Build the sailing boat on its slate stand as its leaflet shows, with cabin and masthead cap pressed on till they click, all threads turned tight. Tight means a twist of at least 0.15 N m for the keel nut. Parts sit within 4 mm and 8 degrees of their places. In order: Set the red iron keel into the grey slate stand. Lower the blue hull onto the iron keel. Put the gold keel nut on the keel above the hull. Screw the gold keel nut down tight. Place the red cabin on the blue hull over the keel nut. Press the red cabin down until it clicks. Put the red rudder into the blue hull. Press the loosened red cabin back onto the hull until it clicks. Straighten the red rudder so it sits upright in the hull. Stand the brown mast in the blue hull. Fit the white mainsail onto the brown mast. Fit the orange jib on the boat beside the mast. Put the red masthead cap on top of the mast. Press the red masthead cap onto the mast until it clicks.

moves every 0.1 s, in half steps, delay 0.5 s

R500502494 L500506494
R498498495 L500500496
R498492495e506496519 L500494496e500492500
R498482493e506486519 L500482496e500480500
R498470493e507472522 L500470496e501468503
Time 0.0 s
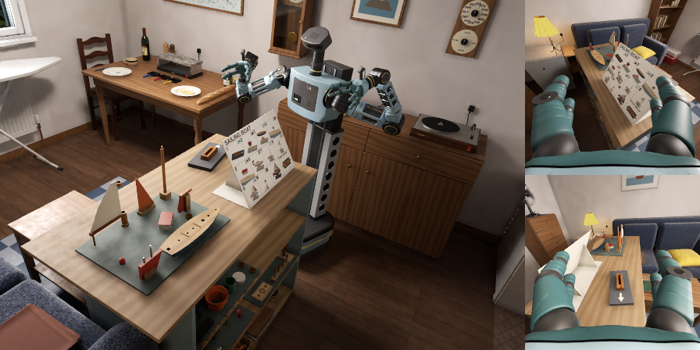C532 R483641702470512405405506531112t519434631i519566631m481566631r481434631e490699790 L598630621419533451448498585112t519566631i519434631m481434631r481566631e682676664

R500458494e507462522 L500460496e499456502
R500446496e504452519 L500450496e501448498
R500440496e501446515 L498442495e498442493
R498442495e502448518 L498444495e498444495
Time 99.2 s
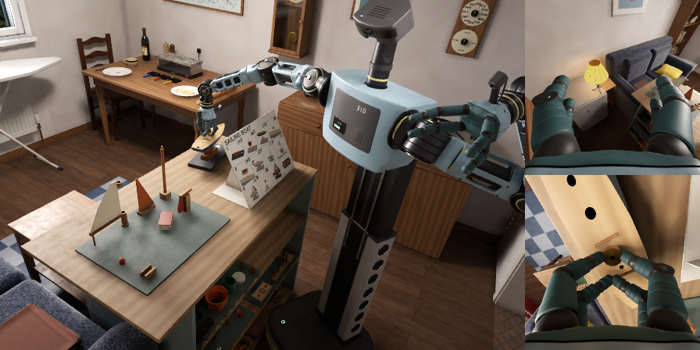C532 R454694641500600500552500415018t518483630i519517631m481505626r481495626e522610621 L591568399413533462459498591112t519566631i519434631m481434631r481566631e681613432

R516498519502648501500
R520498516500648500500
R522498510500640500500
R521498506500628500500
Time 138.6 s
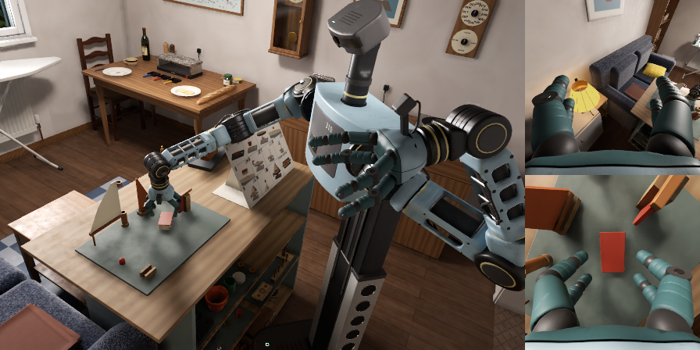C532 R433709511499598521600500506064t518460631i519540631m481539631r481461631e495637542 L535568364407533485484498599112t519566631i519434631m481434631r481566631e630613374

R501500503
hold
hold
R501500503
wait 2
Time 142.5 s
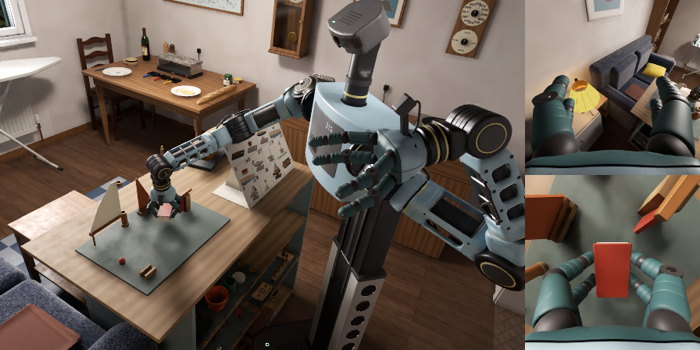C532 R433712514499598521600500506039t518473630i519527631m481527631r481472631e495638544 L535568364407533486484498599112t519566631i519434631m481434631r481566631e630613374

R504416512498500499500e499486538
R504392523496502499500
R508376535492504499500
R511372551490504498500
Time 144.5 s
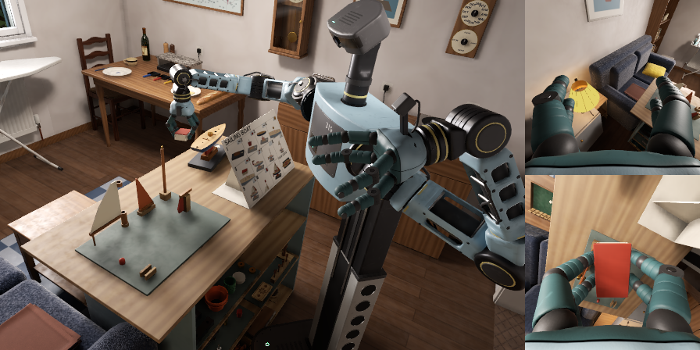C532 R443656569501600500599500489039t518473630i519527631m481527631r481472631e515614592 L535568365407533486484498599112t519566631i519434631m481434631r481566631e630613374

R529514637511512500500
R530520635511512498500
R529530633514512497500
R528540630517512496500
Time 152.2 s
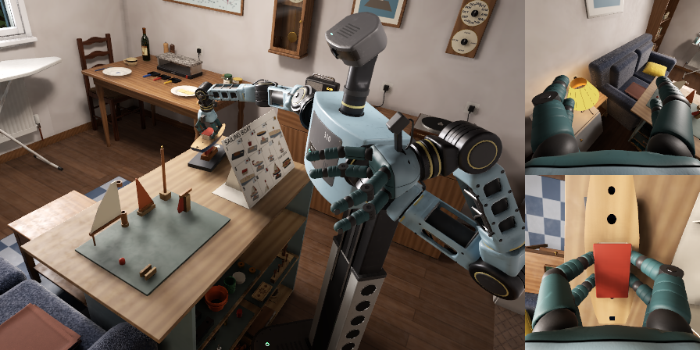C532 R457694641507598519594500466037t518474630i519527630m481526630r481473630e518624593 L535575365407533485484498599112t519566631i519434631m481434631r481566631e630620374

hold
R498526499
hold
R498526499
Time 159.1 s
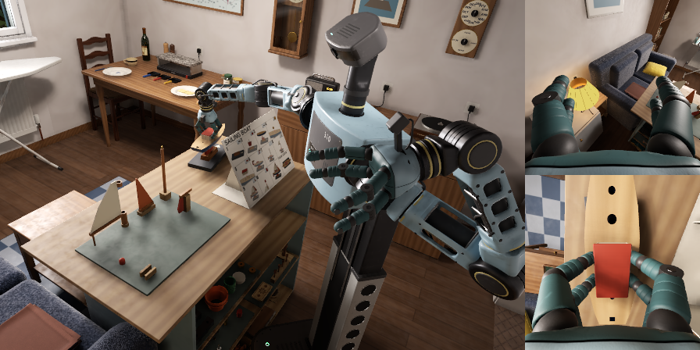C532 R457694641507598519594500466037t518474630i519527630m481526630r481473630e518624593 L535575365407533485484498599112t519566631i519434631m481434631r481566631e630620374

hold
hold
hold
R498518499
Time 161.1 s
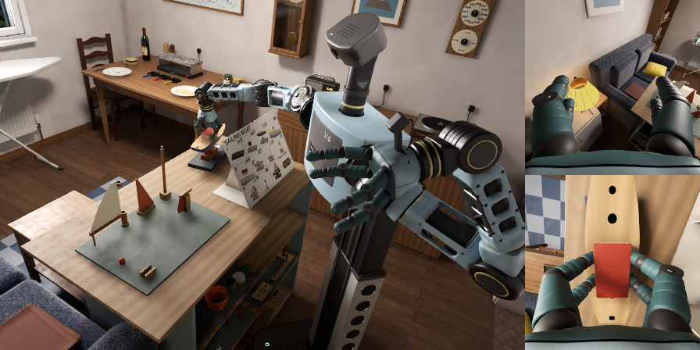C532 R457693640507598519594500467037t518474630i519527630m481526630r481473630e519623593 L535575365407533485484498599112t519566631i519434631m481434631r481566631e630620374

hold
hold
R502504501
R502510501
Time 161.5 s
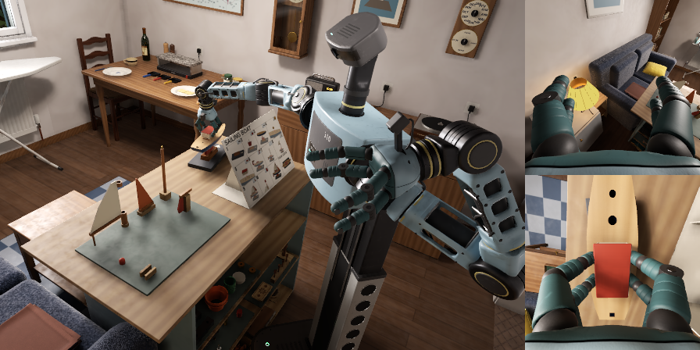C532 R457691641507598519594500466037t518474630i519527630m481526630r481473630e519622594 L535575365407533485484498599112t519566631i519434631m481434631r481566631e630620374

R500516500
R500516500
R500516500
R503516499
R503514499
R501518498
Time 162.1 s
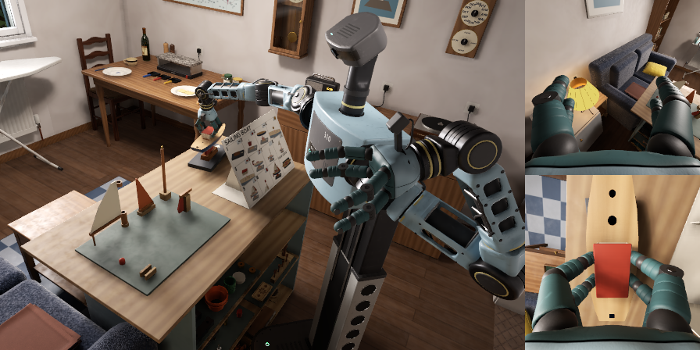C532 R457693641507598519594500467037t518474630i519527630m481526630r481473630e519623593 L535575365407533485484498599112t519566631i519434631m481434631r481566631e630620374

R500522500
R498526499
R498528499
hold
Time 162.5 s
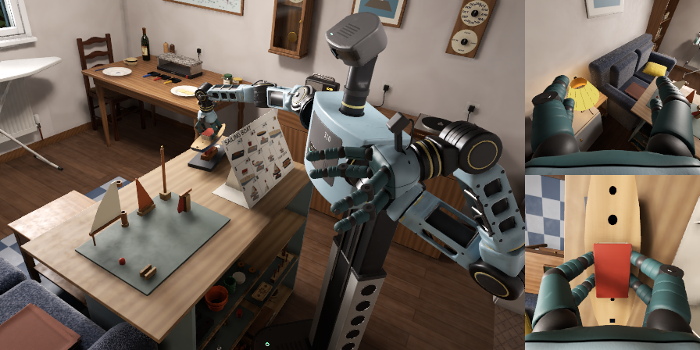C532 R457694641507598519594500466037t518474630i519527630m481526630r481473630e518624593 L536575364407533486484498599112t519566631i519434631m481434631r481566631e630620374

hold
hold
R497518501
R497510501
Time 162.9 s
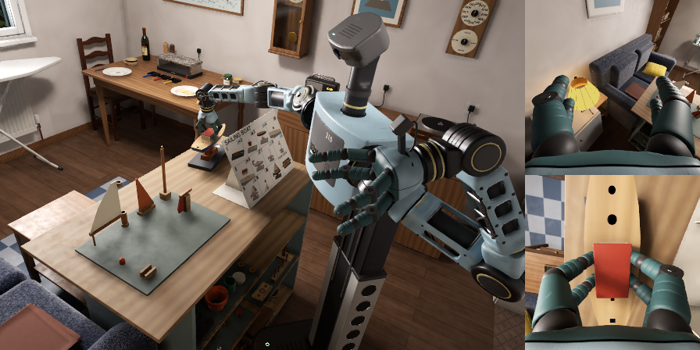C532 R458694641506598519594501466037t518474630i519526630m481526630r481473630e517624592 L536575364407532486484498599112t519566631i519434631m481434631r481566631e630620374

R497500501
R498492499
R500492500
hold
hold
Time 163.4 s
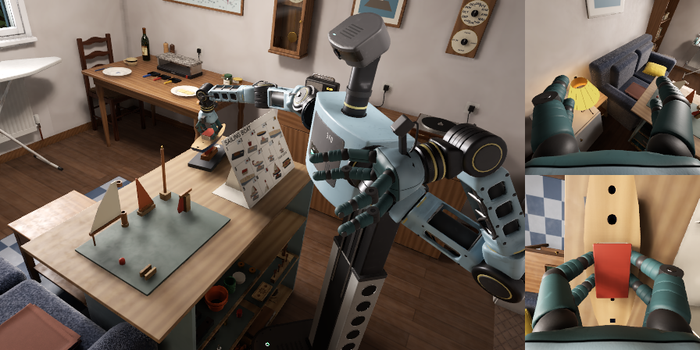C532 R458694641506598519594501466037t518474630i519527630m481526630r481473630e517624592 L536575364407532486484498599112t519566631i519434631m481434631r481566631e630620374

hold
hold
hold
R500498500500502500500
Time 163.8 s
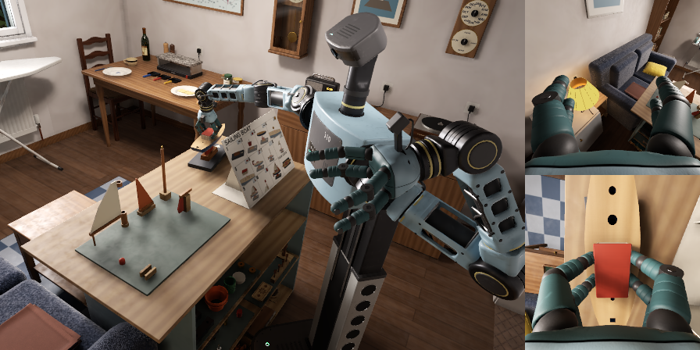C532 R457694641507598519594500467037t518474630i519527630m481526630r481473630e518623593 L535575365407533485484498599112t519566631i519434631m481434631r481566631e630620374

hold
R503494499500500500500
R503486497
R503482497
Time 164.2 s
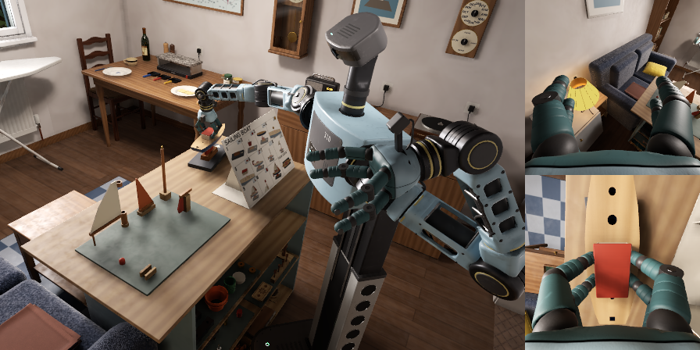C532 R457693641507598519594500467037t518474630i519527630m481526630r481473630e518623593 L535575365407533485484498599112t519566631i519434631m481434631r481566631e630620374

hold
R503492499
hold
hold
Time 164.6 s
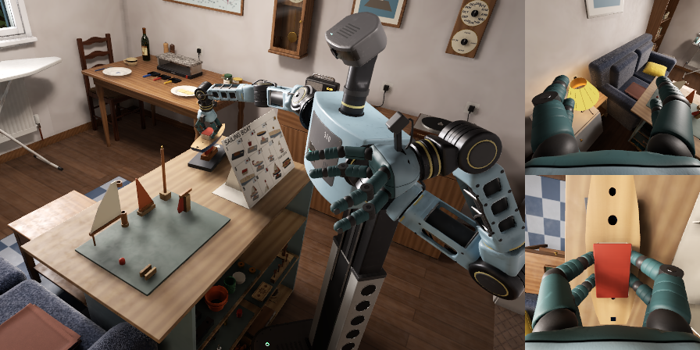C532 R457693641507598519594500466037t518474630i519527630m481526630r481473630e518623593 L535575365407533485484498599112t519566631i519434631m481434631r481566631e630620374

hold
R503504499
R504510500
R504516500
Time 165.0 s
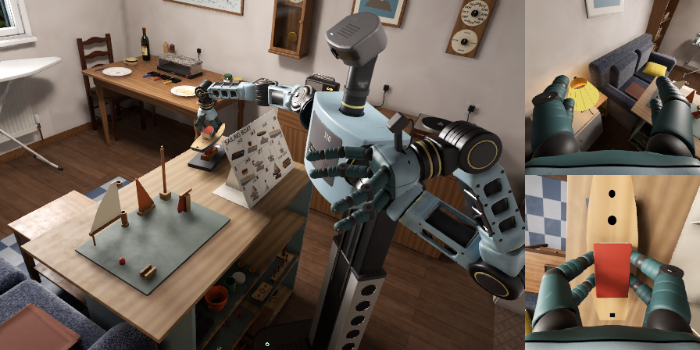C532 R457691641507598519594500466037t518474630i519527630m481526630r481473630e519622594 L535575365407533485484498599112t519566631i519434631m481434631r481566631e630620374

R504516500
R503516499
R501514498
R501516498
R501522498
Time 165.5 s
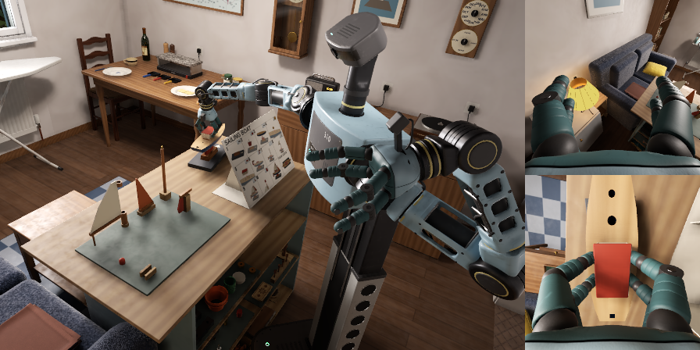C532 R458693641507598519594500466037t518474630i519527630m481526630r481473630e519623594 L535575365407533485484498599112t519566631i519434631m481434631r481566631e630620374

R501522498
R500526500
R500528500
hold
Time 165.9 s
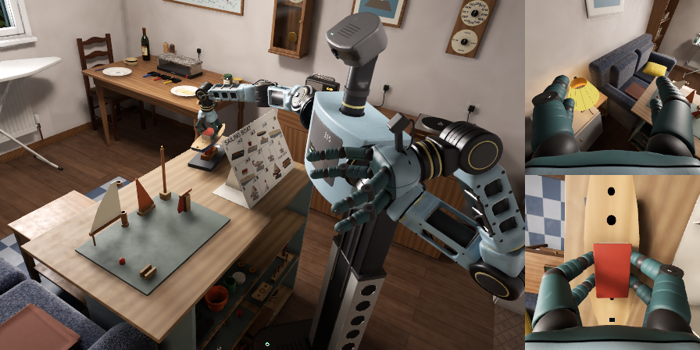C532 R458694641507598519594500466037t518474630i519527630m481526630r481473630e518624593 L536575364407533486484498599112t519566631i519434631m481434631r481566631e630620374

hold
hold
R498518499
R498510499
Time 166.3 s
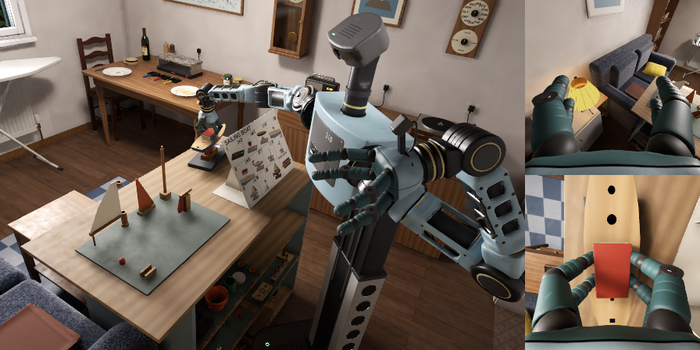C532 R458694641506598519594501466037t518474629i519526630m481526630r481473630e518624592 L536575364407532486484498599112t519566631i519434631m481434631r481566631e630620374

R498500499
R500492500
R500492500
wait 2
R503494497
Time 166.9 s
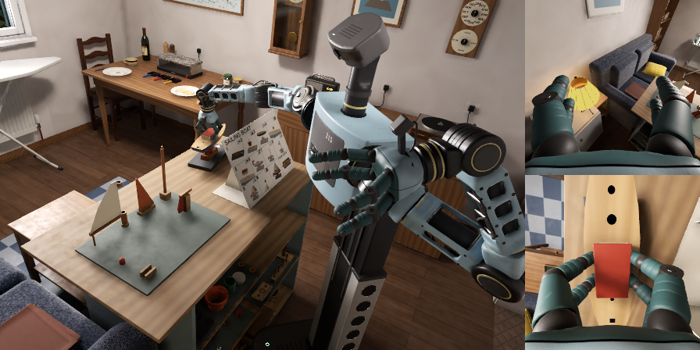C532 R458694641506598519594501466037t518474629i519527630m481526630r481473630e518624593 L536575364407533486484498599112t519566631i519434631m481434631r481566631e630620374

hold
hold
hold
R501490498
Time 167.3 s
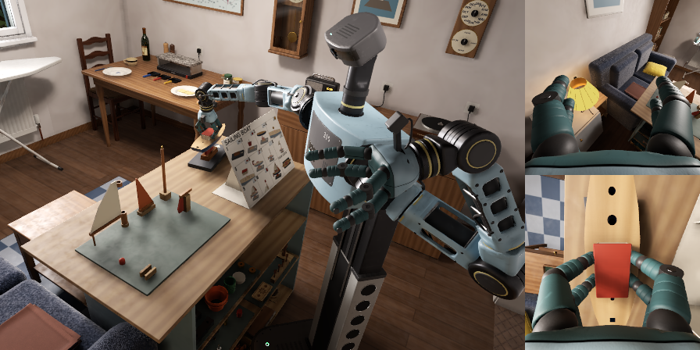C532 R457694641507598519594500466037t518474630i519527630m481526630r481473630e519623593 L535575365407533485484498599112t519566631i519434631m481434631r481566631e630620374

R503482499
R503482499
hold
hold
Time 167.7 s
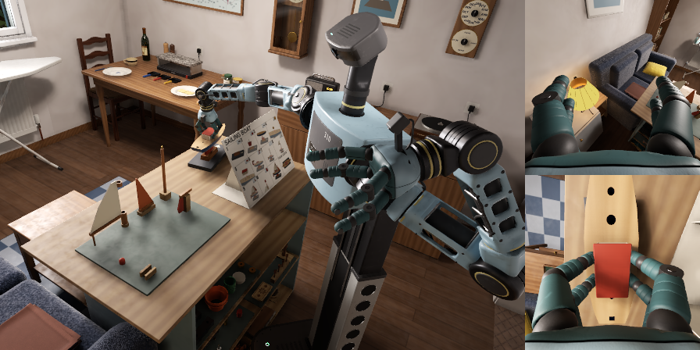C532 R458693641507598519594500466037t518474630i519527630m481526630r481473630e519623593 L535575365407533485484498599112t519566631i519434631m481434631r481566631e630620374

hold
hold
R501506498
R501512498
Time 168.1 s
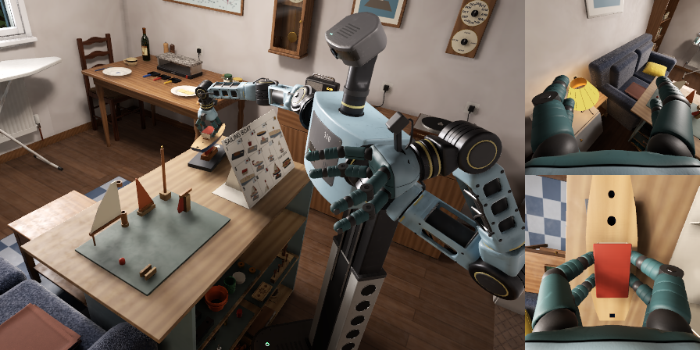C532 R458691641507598519594500466037t518474630i519527630m481526630r481473630e520622594 L535575365407533485484498599112t519566631i519434631m481434631r481566631e630620374

R500516500
R502516501
R502516501
R503516499
R503516499
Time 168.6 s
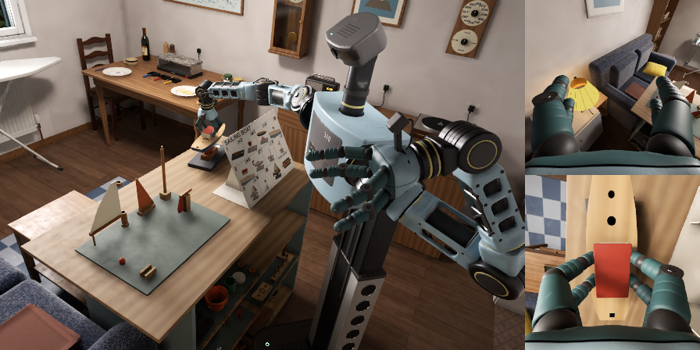C532 R458692641507598519594500466037t518474630i519527630m481526630r481473630e519622594 L535575365407533485484498599112t519566631i519434631m481434631r481566631e630620374

R501520498
R501526498
R498530499
R498532499
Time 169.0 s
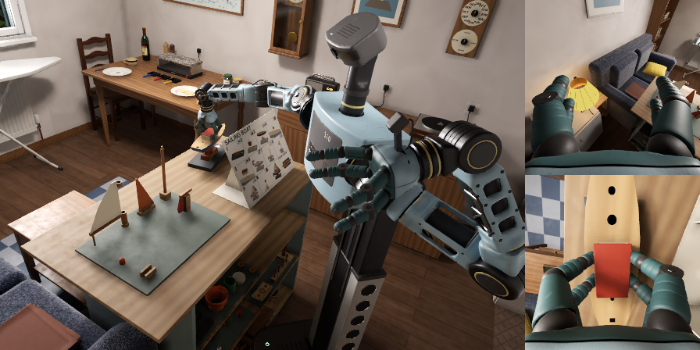C532 R458694641507598519594500466037t518474630i519527630m481526630r481473630e518624593 L535575365407533485484498599112t519566631i519434631m481434631r481566631e630620374

R498532499499498497500
hold
hold
hold
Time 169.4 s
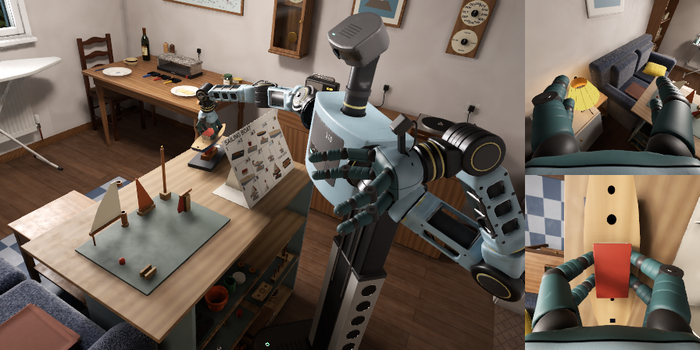C532 R458694641506598519594501466037t518474629i519526630m481526630r481473630e518624592 L536575364407532486484498599112t519566631i519434631m481434631r481566631e630620374

hold
R498524499
R498514499
R498506499
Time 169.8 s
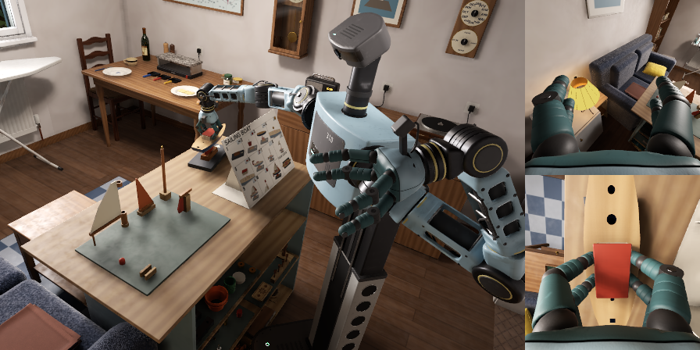C532 R458694641505598519594502466037t518474629i519527630m481526630r481473630e517624592 L537575364407532486484498599112t519566631i519434631m481434631r481566631e630620374

R498500499
R498498499
hold
hold
hold
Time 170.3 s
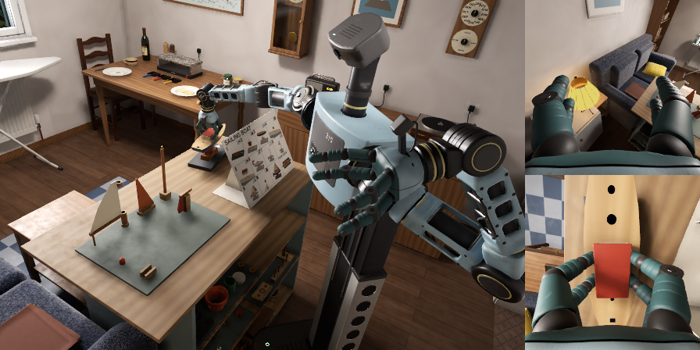C532 R458694641506598519594501466037t518474629i519527630m481526630r481473630e518624593 L536575364407533486484498599112t519566631i519434631m481434631r481566631e630620374

Rt500527490i500460480m500460480r500541480
Rt500521494i500467487m500468487r500533487
Rt500514496i500476492m500477492r500524492
Rt500509498i500485496m500485496r500516496
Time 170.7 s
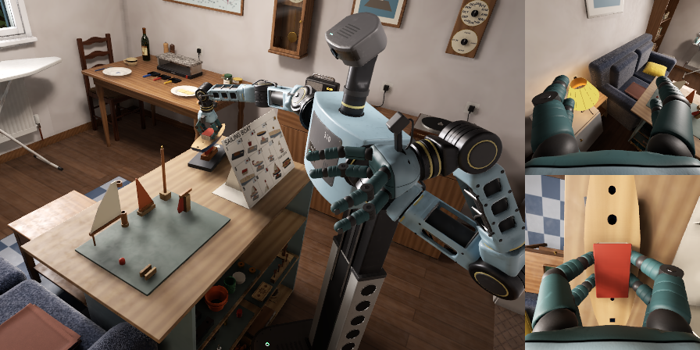C532 R457694641507598519594500467037t518474629i519527630m481526630r481473630e518624593 L535575365407533485484498599112t519566631i519434631m481434631r481566631e630620374

R501498498t500506500i500489498m500489498r500512498
R501496498t500504500i500492499m500492499r500508499
R501492498t500503500i500494499m500494499r500506499
R503490499i500496499m500496499r500505499
Rt500502499i500497499m500497499r500504499
Rt500501500m500497500r500503500
Ri500498500m500498500
Rr500502500
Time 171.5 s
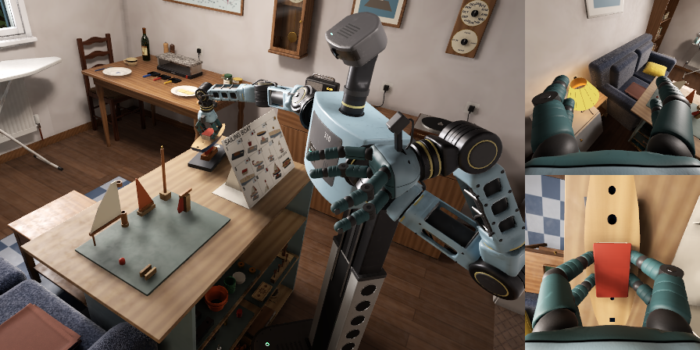C532 R457694641507598519594500467040t518472631i519528631m481527631r481471631e518623593 L535575365407533485484498599112t519566631i519434631m481434631r481566631e630620374

Rt500501500
Ri500498500m500498500
R501502498i500499500m500499500r500501500
R500506500t500501500i500500499m500499500r500501500
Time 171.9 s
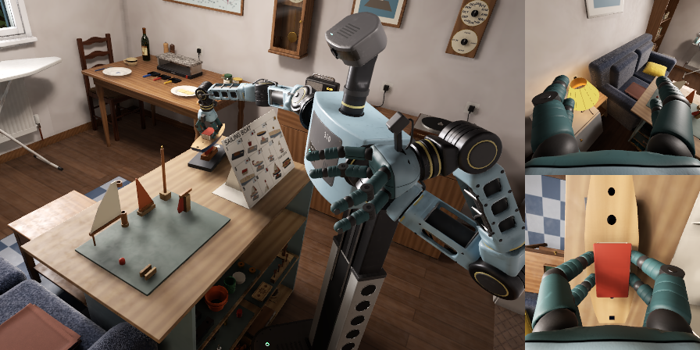C532 R458693641507598519594500467041t518471631i519529631m481528631r481471631e519623594 L535575365407533485484498599112t519566631i519434631m481434631r481566631e630620374

Rt500498500i500502500m500502500r500498500
R500504500t500495500i500504500m500504500r500495500
Rt500495500i500505500m500505500
hold
Ri500502500
